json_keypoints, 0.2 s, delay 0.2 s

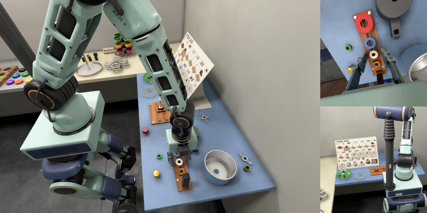R 408 -135 833, 0 -1 -100, 100 0 0, 51. Base. Camera 320 -415 1435, 6 71 -70, 99 -14 -5
{"arm": {"points": [407.7, -134.6, 953.4, 372.5, -135.4, 833.3, 443.5, -135.1, 833.5]}, "base": [0.0, 0.0, 0.000]}

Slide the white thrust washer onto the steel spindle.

{"arm": {"points": [407.6, -134.6, 953.1, 384.9, -135.4, 833.0, 430.9, -135.2, 833.2]}, "base": [-0.1, 0.0, 0.000]}
